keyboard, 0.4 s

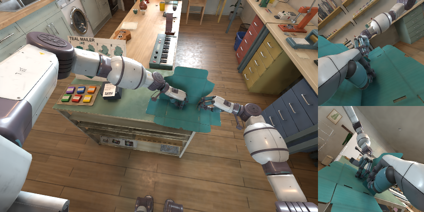R 272 652 456, -64 69 34, -61 -73 32, 0, tips 20 50 152, 30 64 154, 5 63 154. L 144 683 477, 28 96 -3, -95 28 13, 0, tips 18 -56 147, 33 -59 154, 4 -62 152. Base. Head 8 55. Camera 1503, 0 82 57, 100 0 0

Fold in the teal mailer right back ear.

R> a22 f5 w12 e4 L> thumb 1 -6 -1 index 0 4 -1 middle 1 1 -1
